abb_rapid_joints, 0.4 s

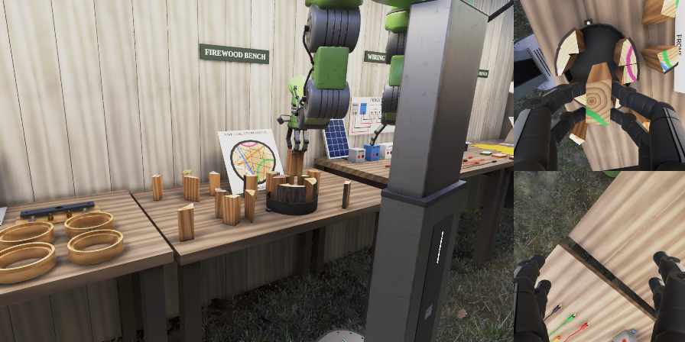R joints 62 -13 73 54 117 151 20, 276 -570 251, 0 0 -100, 81 58 0, 126, tips 18 -74 147, 18 74 147, -18 74 147, -18 -74 147. L joints -41 3 58 51 121 146 -43, 440 -109 243, 0 1 -100, 91 -41 0, 23, tips 19 18 146, 18 -21 146, -18 -22 146, -18 19 146. Torso joints 805. Base. Camera -432 888 484, 72 -65 -25, -66 -75 2
T_ROB_R: MoveAbsJ [62.3,-13.4,73.4,53.7,117.5,150.6,19.7], vmax, fine, tool0;
T_ROB_R: g_MoveTo 126.1;
T_ROB_R: Set_thumb [18.4,-73.9,146.7];
T_ROB_R: Set_index [18.4,73.7,146.7];
T_ROB_R: Set_middle [-18.4,73.7,146.7];
T_ROB_R: Set_ring [-18.4,-73.7,146.7];
T_ROB_L: MoveAbsJ [-40.5,3.1,58.4,50.5,120.6,146.5,-42.9], vmax, fine, tool0;
T_ROB_L: g_MoveTo 23.0;
T_ROB_L: Set_thumb [18.5,18.3,146.1];
T_ROB_L: Set_index [18.4,-20.8,145.9];
T_ROB_L: Set_middle [-18.4,-21.7,146.1];
T_ROB_L: Set_ring [-18.4,19.3,146.0];
Set_torso [805.3];
Set_base [0.0,0.0,0.0];

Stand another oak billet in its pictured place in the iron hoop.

T_ROB_R: MoveAbsJ [62.3,-13.5,73.5,53.7,117.5,150.7,19.6], vmax, fine, tool0;
T_ROB_R: Set_index [18.4,73.6,146.7];
T_ROB_R: Set_middle [-18.4,73.6,146.7];
T_ROB_R: Set_ring [-18.4,-73.6,146.7];
T_ROB_L: MoveAbsJ [-41.9,4.7,56.0,50.4,122.8,144.6,-43.0], vmax, fine, tool0;
T_ROB_L: g_MoveTo 8.0;
T_ROB_L: Set_thumb [18.5,4.3,140.5];
T_ROB_L: Set_index [18.4,-1.0,138.2];
T_ROB_L: Set_middle [-18.4,-0.1,137.5];
T_ROB_L: Set_ring [-18.4,-1.5,138.0];
Set_base [0.2,0.1,0.0];
